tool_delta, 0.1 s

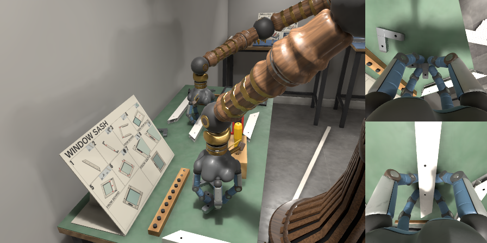R 60 635 1229, 1 100 2, -44 -2 90, 51, tips 0 -35 177, 35 3 177, 3 35 178, -35 -2 177. L 70 606 639, 0 100 0, 100 0 -7, 25, tips 0 19 177, 20 1 177, 0 -26 179, -20 1 177. Base. Camera 653, -3 46 89, 100 6 0

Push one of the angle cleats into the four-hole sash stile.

R500500501499499500485t502511495i481486491m486481490r515513493 L499495497500500539485t500496498i494496497m500513494r507496496 B500500500
